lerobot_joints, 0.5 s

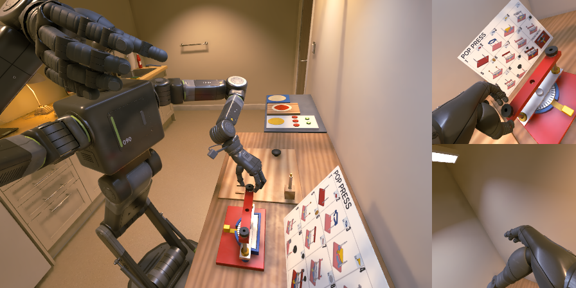R joints 115 54 -62 112 -132 96 -58, 492 -272 685, 85 35 -39, 45 -88 18, 96, tips 15 -12 123, 21 106 124, 4 106 125, -13 107 122, -28 104 102. L joints 81 45 -100 121 39 -73 84, 438 132 155, 0 0 -100, -100 5 0, 40, tips 15 -19 124, 24 -74 125, 6 -74 125, -10 -40 66, -21 -39 59. Torso joints 388. Base. Camera 693 -460 716, -47 73 -50, 87 49 -10
{"right_j1.pos": 115.1, "right_j2.pos": 54.4, "right_j3.pos": -62.5, "right_j4.pos": 112.1, "right_j5.pos": -131.8, "right_j6.pos": 95.6, "right_j7.pos": -58.0, "right_grip.pos": 100, "right_thumb_x.pos": 15.0, "right_thumb_y.pos": -12.0, "right_thumb_z.pos": 123.1, "right_index_x.pos": 21.1, "right_index_y.pos": 105.6, "right_index_z.pos": 124.2, "right_middle_x.pos": 4.0, "right_middle_y.pos": 106.3, "right_middle_z.pos": 125.3, "right_ring_x.pos": -12.5, "right_ring_y.pos": 106.7, "right_ring_z.pos": 121.6, "right_little_x.pos": -28.1, "right_little_y.pos": 104.4, "right_little_z.pos": 102.2, "left_j1.pos": 81.1, "left_j2.pos": 44.6, "left_j3.pos": -99.5, "left_j4.pos": 121.1, "left_j5.pos": 38.5, "left_j6.pos": -73.4, "left_j7.pos": 84.5, "left_grip.pos": 41, "left_thumb_x.pos": 15.3, "left_thumb_y.pos": -19.4, "left_thumb_z.pos": 124.4, "left_index_x.pos": 23.9, "left_index_y.pos": -73.6, "left_index_z.pos": 125.4, "left_middle_x.pos": 6.0, "left_middle_y.pos": -74.3, "left_middle_z.pos": 124.9, "left_ring_x.pos": -10.0, "left_ring_y.pos": -40.3, "left_ring_z.pos": 66.1, "left_little_x.pos": -21.1, "left_little_y.pos": -38.9, "left_little_z.pos": 59.5, "t1.pos": 388.4, "forward.pos": 0.0, "left.pos": 0.0, "turn_left.pos": 0.0}

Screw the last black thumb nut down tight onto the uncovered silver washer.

{"right_j1.pos": 115.0, "right_j2.pos": 54.4, "right_j3.pos": -62.5, "right_j4.pos": 112.1, "right_j5.pos": -131.9, "right_j6.pos": 95.5, "right_j7.pos": -58.0, "right_grip.pos": 100, "right_thumb_x.pos": 14.9, "right_thumb_y.pos": -12.0, "right_thumb_z.pos": 123.1, "right_index_x.pos": 21.1, "right_index_y.pos": 105.6, "right_index_z.pos": 124.3, "right_middle_x.pos": 3.9, "right_middle_y.pos": 106.3, "right_middle_z.pos": 125.3, "right_ring_x.pos": -12.6, "right_ring_y.pos": 106.7, "right_ring_z.pos": 121.6, "right_little_x.pos": -28.2, "right_little_y.pos": 104.3, "right_little_z.pos": 102.2, "left_j1.pos": 81.1, "left_j2.pos": 44.5, "left_j3.pos": -99.6, "left_j4.pos": 121.0, "left_j5.pos": 38.6, "left_j6.pos": -73.4, "left_j7.pos": 84.3, "left_grip.pos": 24, "left_thumb_x.pos": 15.4, "left_thumb_y.pos": -28.1, "left_thumb_z.pos": 124.4, "left_index_x.pos": 23.9, "left_index_y.pos": -63.7, "left_index_z.pos": 125.4, "left_middle_x.pos": 6.0, "left_middle_y.pos": -66.4, "left_middle_z.pos": 124.9, "left_ring_x.pos": -10.0, "left_ring_y.pos": -40.2, "left_ring_z.pos": 65.5, "left_little_x.pos": -20.8, "left_little_y.pos": -38.9, "left_little_z.pos": 59.5, "t1.pos": 388.4, "forward.pos": 0.0, "left.pos": -0.1, "turn_left.pos": 0.0}
